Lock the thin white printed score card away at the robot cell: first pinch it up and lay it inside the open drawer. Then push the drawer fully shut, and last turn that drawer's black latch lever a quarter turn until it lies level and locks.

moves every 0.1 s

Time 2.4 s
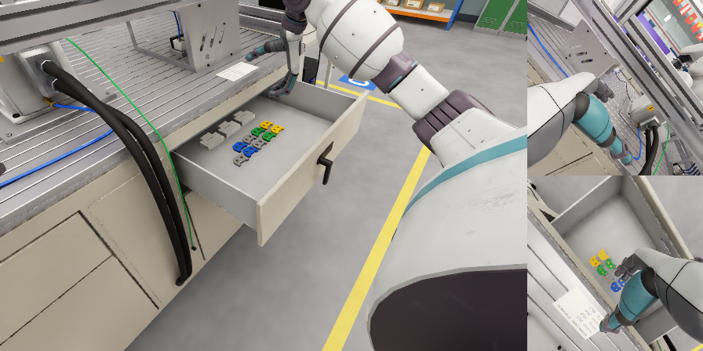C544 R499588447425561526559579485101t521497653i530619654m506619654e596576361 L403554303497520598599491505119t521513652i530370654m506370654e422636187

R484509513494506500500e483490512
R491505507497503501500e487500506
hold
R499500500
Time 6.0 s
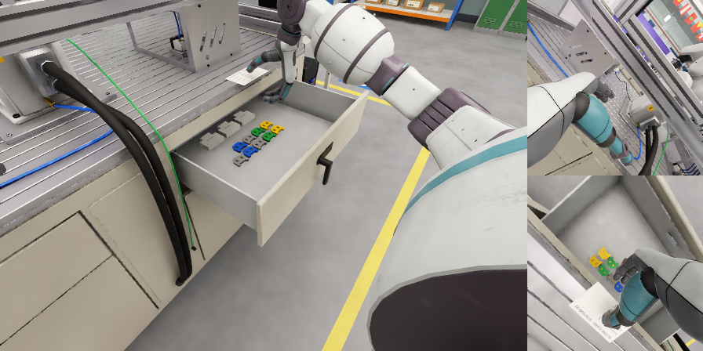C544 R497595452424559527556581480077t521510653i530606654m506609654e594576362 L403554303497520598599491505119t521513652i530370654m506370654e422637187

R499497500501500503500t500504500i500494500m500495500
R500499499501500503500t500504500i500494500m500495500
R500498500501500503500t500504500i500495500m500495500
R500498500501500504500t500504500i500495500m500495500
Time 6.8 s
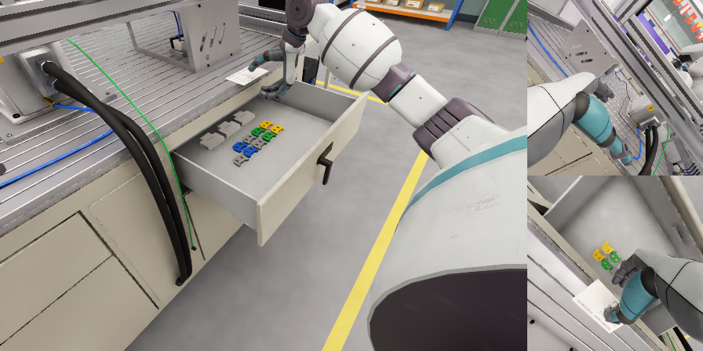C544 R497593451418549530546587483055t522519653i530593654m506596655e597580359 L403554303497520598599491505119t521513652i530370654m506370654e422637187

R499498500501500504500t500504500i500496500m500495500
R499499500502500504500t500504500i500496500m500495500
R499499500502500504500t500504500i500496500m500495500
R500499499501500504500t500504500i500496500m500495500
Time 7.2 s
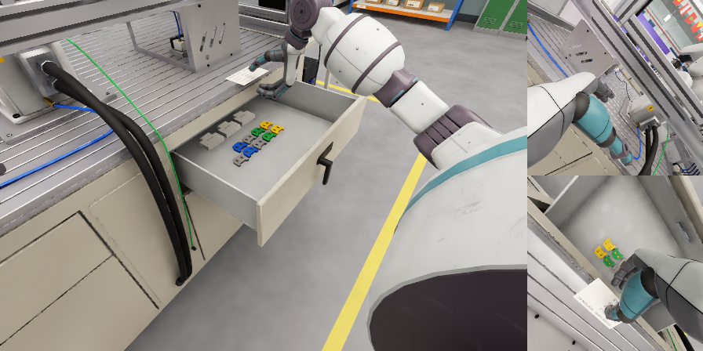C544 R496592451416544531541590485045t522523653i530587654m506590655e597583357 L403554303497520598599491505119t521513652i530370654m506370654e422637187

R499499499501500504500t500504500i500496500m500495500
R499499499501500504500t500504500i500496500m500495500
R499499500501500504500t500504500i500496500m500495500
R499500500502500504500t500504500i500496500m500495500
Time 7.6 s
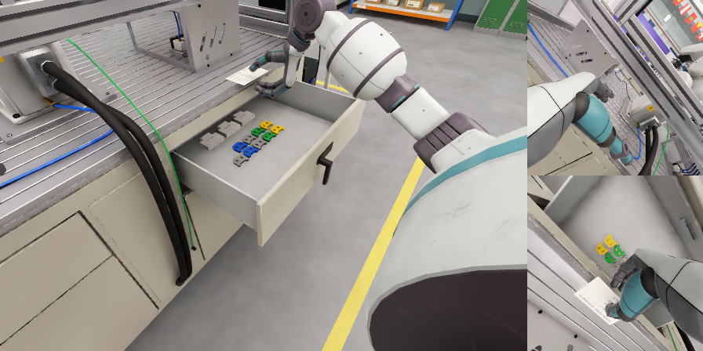C544 R496592451413538531536592487035t522528653i530583654m506584655e598586355 L403554303497520598599491505119t521513652i530370654m506370654e422637187

R499500500502500503500t500504500i500496500m500495500
R499499499501500503500t500504500i500496500m500495500
R499499499501500503500t500505500i500496500m500495500
R499500500501500503500t500505500i500496500m500495500
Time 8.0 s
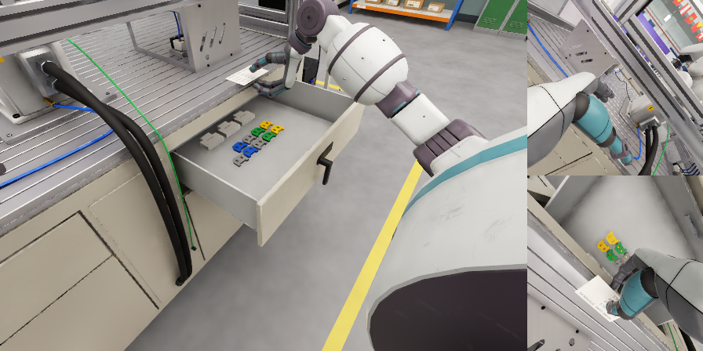C544 R495591451412534532532594489024t522533653i530578654m506578655e598589353 L403554303497520598599491505119t521513652i530370654m506370654e422637187

Rt500505500i500496500m500495500
R499500500500500502500t500505500i500495500m500495500
Rt499505500i500495500m500495500
R499500499501500501500t499505500i500495500m500495500
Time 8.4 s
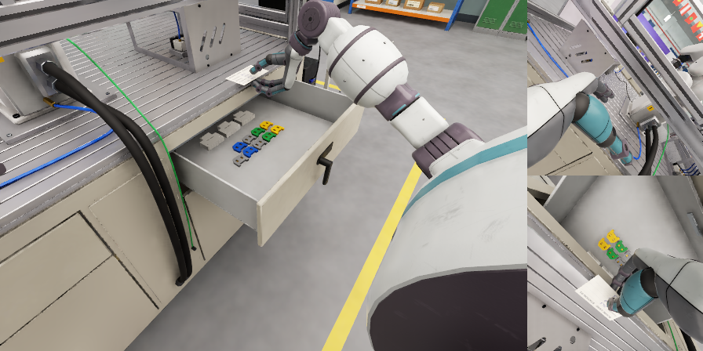C544 R495591451411532532530595489012t521539653i530572655m506572655e598590352 L403554303497520598599491505119t521513652i530370654m506370654e422637187

Rt500505500i500495500m500495500
Rt500505500i500495500m500495500
Rt500505500i500495500m500495500
Rt500505500i500496500
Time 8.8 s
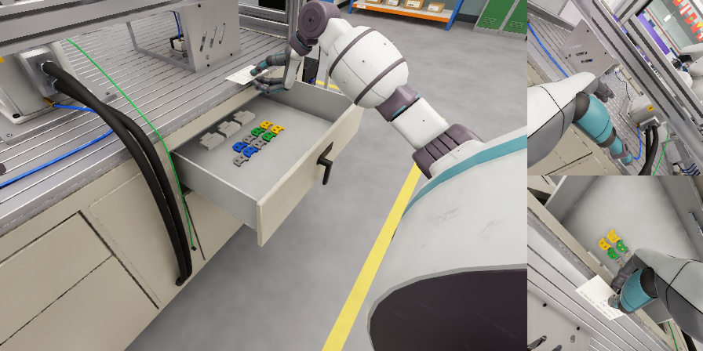C544 R495591451411531533529595490001t521545653i530566655m506566655e598591352 L403554303497520598599491505119t521513652i530370654m506370654e422637187

Rt500505500
Rt500501499
Rt500505498i500496498m500497498
Rt501509497i500493497m500496498
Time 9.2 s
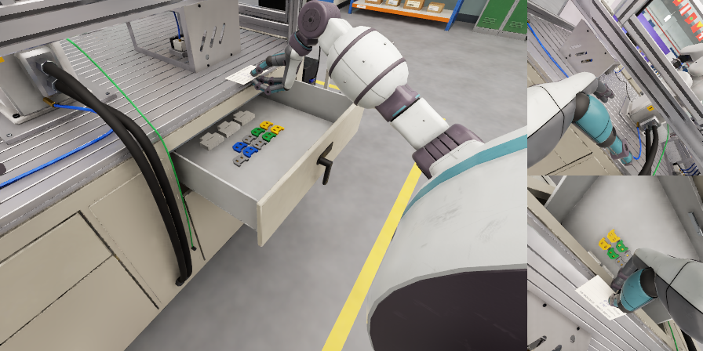C544 R495591451411531533529595490000t521546653i530565655m506565655e598591352 L403554303497520598599491505119t521513652i530370654m506370654e422637187

Rt501512496i500493497m500496498
R500499500
R501494499m500496498
R503488497
R510483493500496498500t501510497
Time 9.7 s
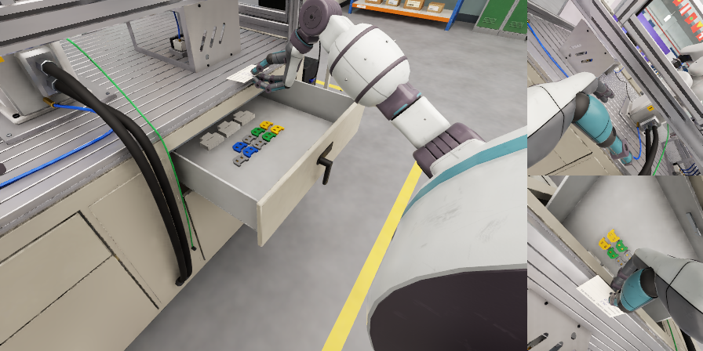C544 R496589450411531533529595490000t522547653i530564654m506564654e598590352 L403554303497520598599491505119t521513652i530370654m506370654e422637187

R518482488499492496500
R525491483499488494500
R528503480499485492500
R528512481499483492500
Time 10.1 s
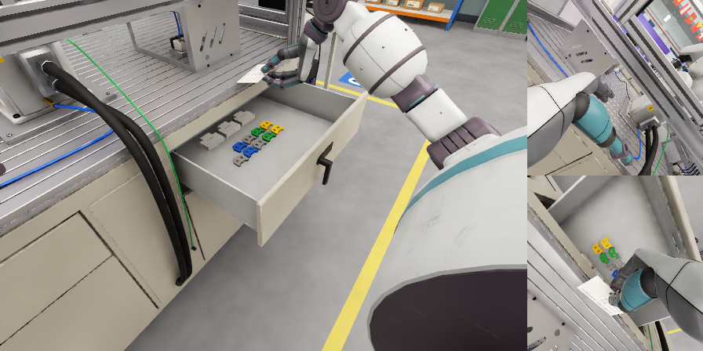C544 R505585443410539518538592494000t522547653i530564654m506564654e605586351 L403554303497520598599491505119t521513652i530370654m506370654e422637187

R525515483499482491500
R521520485499482491500
R518522487499482491500
R516527488498482491500e510486501
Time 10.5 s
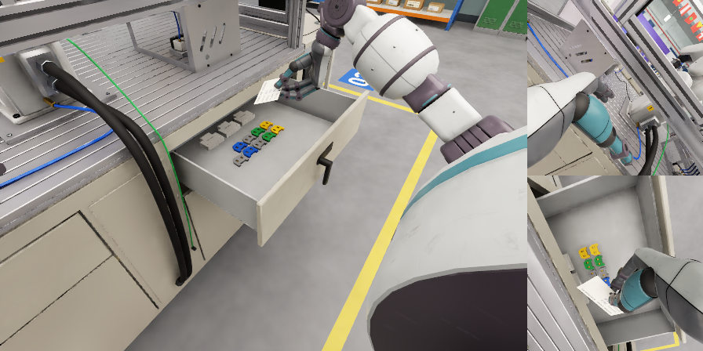C544 R515594435413550494550587505000t522547653i530564654m506564654e609584349 L403554303497520598599491505119t521513652i530370654m506370654e422637187

R514528490499483491500e515474503
R512529491499483491500e512475504
R511529491499483491500e506482504
R510531491499483491500
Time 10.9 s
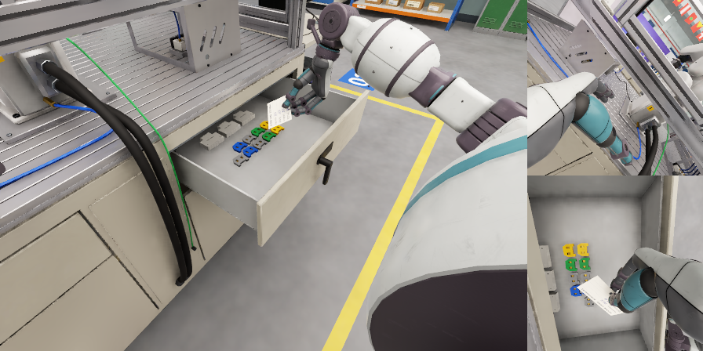C544 R521606430425560472558580517000t522547653i530564654m506564654e614574351 L403553303497520598599491505119t521513652i530370654m506370654e422636187

R510532492499484491500
R509533493500484491500
R508536493500484491500
R505540495500485492500
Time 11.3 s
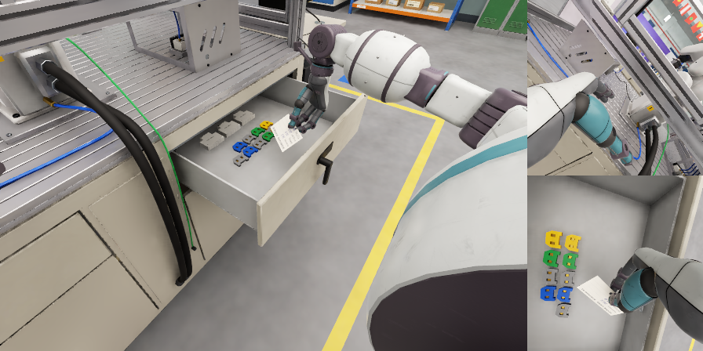C544 R525621426443568455562572531000t522547653i530564654m506564654e613570353 L403553303497520598599491505119t521513652i530370654m506370654e422636188

R502541498500487493500
R500534500500491495500
R499525501500495497500
R500518500
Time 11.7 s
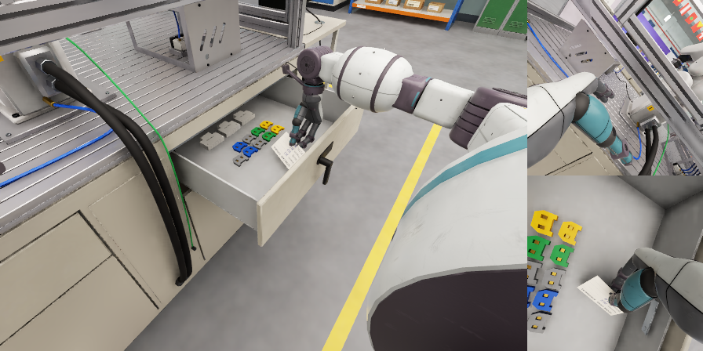C544 R526636425455572447562568540000t522547653i530564654m506564654e609571355 L403554303497520598599491505119t521513652i530370654m506370654e422636187

R500513500
R500507500
hold
hold
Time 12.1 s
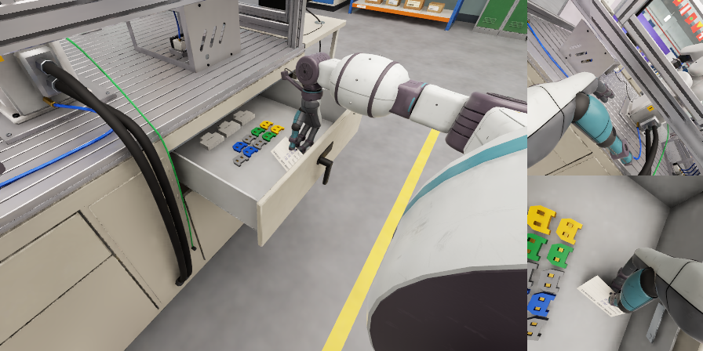C544 R526640425455572447562568540000t522547653i530564654m506564654e608572355 L403553303497520598599491505119t521513652i530370654m506370654e422636187

R500501500t500508498i500495498m500497499
R500502500t500503499i500498499m500499499
R500502500t500499500i500501500m500501500
R500501501
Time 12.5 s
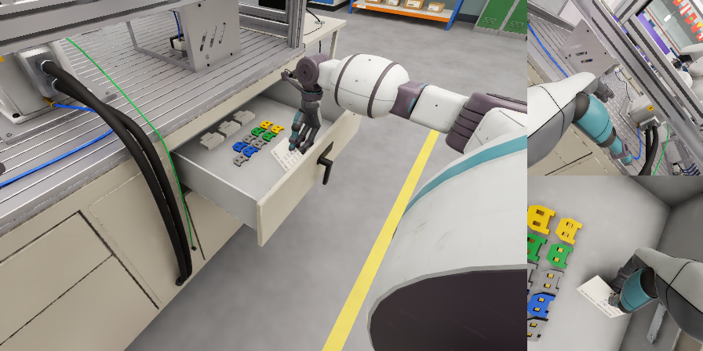C544 R526641425455572447562568540000t521546653i530565654m506565654e609573355 L403554303497520598599491505119t521513652i530370654m506370654e422636187

R501501501t500499500i500501500m500501500
R502500502i500501500m500501500
R503500502t500497500i500503500m500503500
R503499503t500493500i500509500m500509500
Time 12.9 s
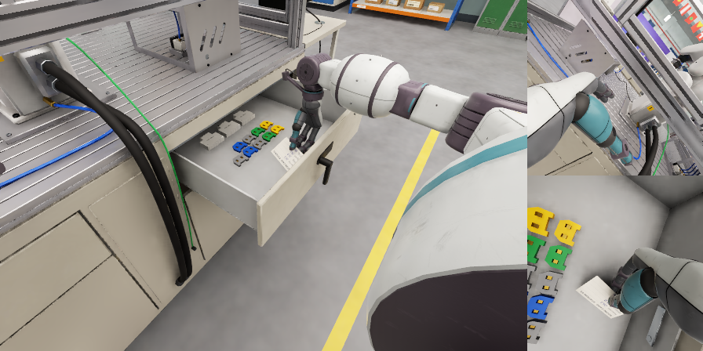C544 R527641426455572447562568540003t521544653i530567654m506567654e608573355 L403553303497520598599491505119t521513652i530370654m506370654e422636187

R504499504500499500500t500490500i500512500m500513500
R506497506t500489500i500513500m500514500
R508493508t500493500
R509490509t500497500
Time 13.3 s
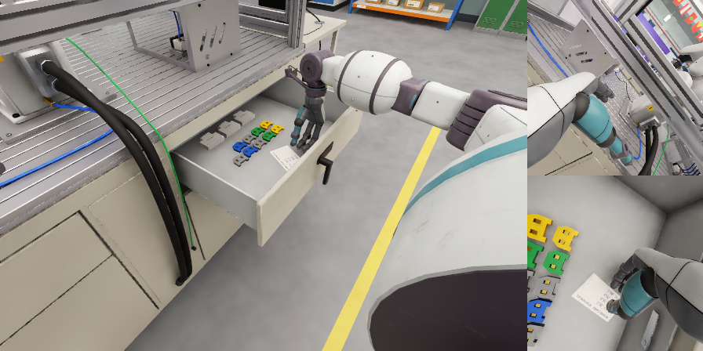C544 R530638429456572447561568540028t521533653i530581654m506582654e608571356 L403553303497520598599491505119t521513652i530370654m506370654e422636187

R506493505t500501500
R502498501t500501500
hold
hold
R500495500502499501500t500496500i500505500m500504500
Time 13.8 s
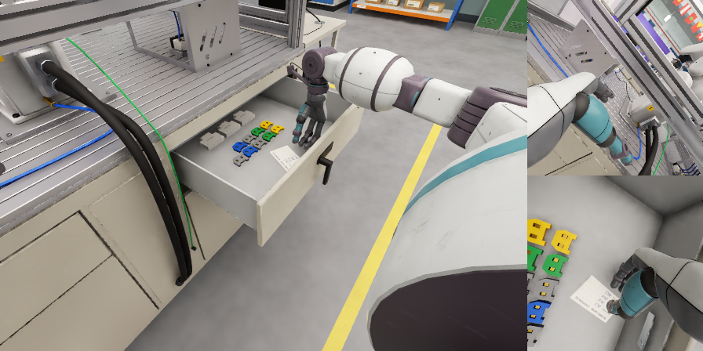C544 R531637429456572447561568540028t521534653i530582654m506582654e609570356 L403554303497520598599491505119t521513652i530370654m506370654e422636187

R499487499504498502500t500493500i500508500m500507500
R498475498508495504500t500492500i500509500m500508500e514496492
R498465497511492506500t500494500e518501487
R499458496513491507500e519506484
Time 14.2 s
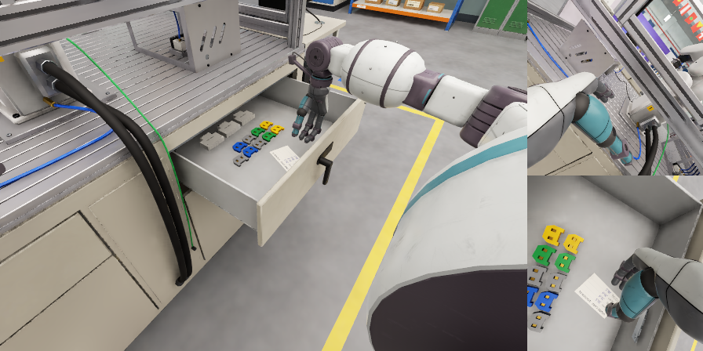C544 R530628429455575452554566552044t521526653i530591654m505590654e615569352 L403554303497520598599491505119t521513652i530370654m506370654e422637187

R498454495514490507500e517513482
R500456492514490507500e515520480
R503460490515490507500e514524477
R508466484515490507500
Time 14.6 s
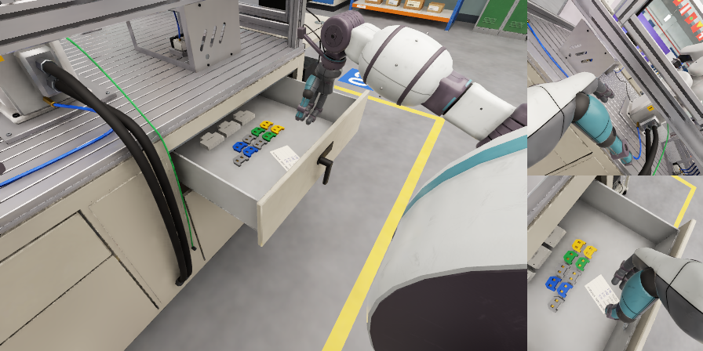C544 R531609426454581463539556573046t521525653i530591654m505591654e622576343 L403554303497520598599491505119t521513652i530370654m506370654e422636187

R513473477515491506500
R520483468516492505500
R526490462517492505500
R531496457517492505500
